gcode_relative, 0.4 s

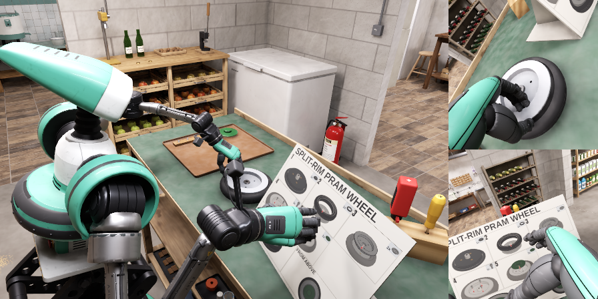R 376 -433 1058, 64 52 -56, 68 -73 9, 96, tips 15 -12 123, 21 106 124, 4 106 125, -13 107 122, -28 104 102. L 527 -6 869, 0 0 -100, -64 77 0, 18, tips 16 -32 124, 24 -65 125, 7 -65 125, -10 -43 56, -22 -42 51. Base. Camera -52 -812 1523, 50 72 -48, 82 -57 0

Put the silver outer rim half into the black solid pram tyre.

T2 G91 G1 X0.0 Y0.0 Z0.0 A0.0 B0.0 C0.0 S20.8
T2 M100 (thumb) -4.3 36.8 17.6
T2 M100 (index) 3.4 -19.8 6.9
T2 M100 (middle) 1.4 -20.7 9.8
